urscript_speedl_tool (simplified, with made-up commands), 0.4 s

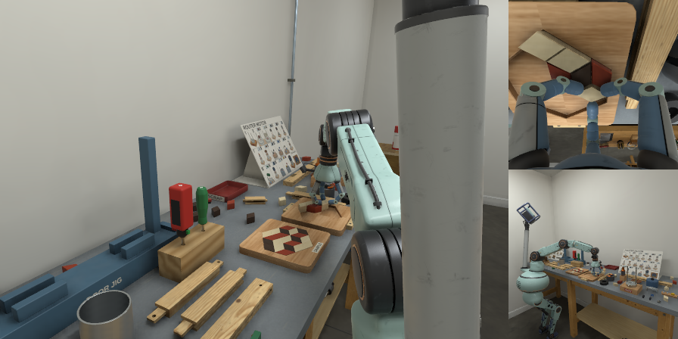R 268 452 1103, 0 100 0, 85 -1 52, 28, tips 0 -24 133, 18 10 132, -19 10 133. Base. Camera 487, 1 29 96, 100 -2 0

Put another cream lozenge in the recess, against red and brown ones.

speedl(in_tool([0.000, -0.001, -0.010, 0.00, 0.00, 0.00]), a=5)
rq_move(174)
set_thumb([0.000, -0.026, 0.004])
set_index([0.022, 0.011, 0.002])
set_middle([-0.022, 0.013, 0.002])
set_base([0.000, 0.000, 0.000])
